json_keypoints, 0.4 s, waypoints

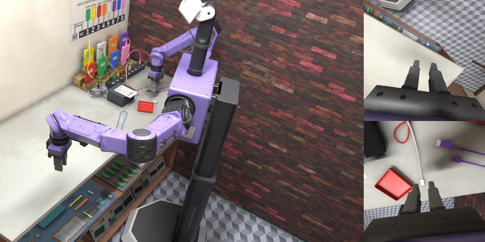R 276 -452 81, -9 8 -99, -37 -93 -5, 21. L 451 420 200, 0 0 -100, 0 100 0, 24. Base. Camera 5 1332 1215, 3 -80 -59, -97 -17 18
{"right": {"points": [286.4, -462.4, 200.0, 283.5, -433.4, 81.8, 268.3, -471.4, 80.0]}, "left": {"points": [451.0, 420.4, 319.6, 450.7, 442.2, 199.5, 450.7, 398.2, 199.6]}, "base": [0.0, 0.0, 0.000]}

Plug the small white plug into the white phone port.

{"right": {"points": [284.4, -444.1, 133.1, 274.9, -416.6, 14.9, 257.0, -453.4, 14.8]}, "left": {"points": [450.9, 419.9, 319.8, 450.6, 441.6, 199.8, 450.6, 397.7, 199.9]}}
